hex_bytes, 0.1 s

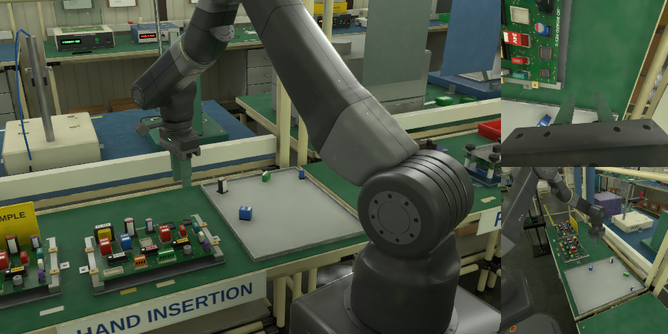R -167 496 1017, 0 100 0, -60 0 80, 34. Camera 588, 0 42 91, 100 1 0

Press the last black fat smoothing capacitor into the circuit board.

6E282E8267F87F97A9B0B
